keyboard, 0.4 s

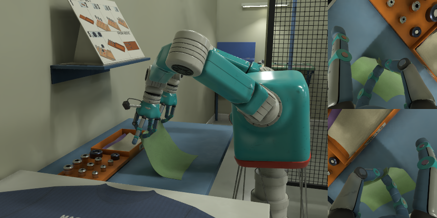R -14 347 1343, -25 96 8, 92 27 -28, 0, tips 0 -7 121, 75 0 122, 0 6 120, -75 0 122. L -77 347 1137, -25 97 8, -93 -26 27, 0, tips 0 7 121, 81 0 120, 0 -6 120, -76 0 122. Base. Camera 488, 0 22 98, 100 1 0

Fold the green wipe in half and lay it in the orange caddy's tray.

R> d2 r29 w15 i2 j6 L> d2 r29 w16 i2 j6
